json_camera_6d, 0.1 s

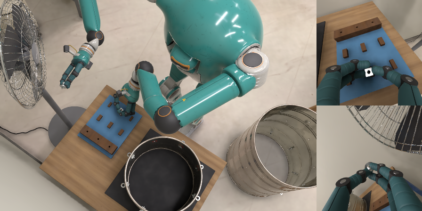R -351 -85 1145, -39 83 -39, -61 9 78, 0, tips 0 -4 145, 12 8 147, -12 3 145. L -170 26 1299, -49 71 50, -59 -70 40, 7, tips 0 14 129, 12 -6 130, -12 -14 131. Base. Camera 1253, 4 -36 -93
{"right": {"position": [-0.351, -0.085, 1.145], "rotation": [-0.687, -0.546, -0.479, -0.614, 0.085, 0.785], "gripper": 0.000, "thumb": [0.000, -0.004, 0.145], "index": [0.012, 0.008, 0.147], "middle": [-0.012, 0.003, 0.145]}, "left": {"position": [-0.170, 0.026, 1.299], "rotation": [-0.635, 0.097, -0.766, -0.594, -0.696, 0.404], "gripper": 0.007, "thumb": [0.000, 0.014, 0.129], "index": [0.012, -0.006, 0.130], "middle": [-0.012, -0.014, 0.131]}, "base": [0.000, 0.000, 0.000]}

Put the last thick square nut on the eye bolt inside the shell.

{"right": {"position": [-0.351, -0.085, 1.145], "rotation": [-0.687, -0.546, -0.479, -0.614, 0.085, 0.785], "gripper": 0.000, "thumb": [0.000, 0.000, 0.143], "index": [0.012, -0.001, 0.143], "middle": [-0.012, 0.002, 0.145]}, "left": {"position": [-0.170, 0.025, 1.296], "rotation": [-0.635, 0.097, -0.766, -0.594, -0.696, 0.405], "gripper": 0.003, "thumb": [0.000, 0.012, 0.128], "index": [0.012, -0.007, 0.130], "middle": [-0.012, -0.012, 0.129]}, "base": [0.000, 0.000, 0.000]}
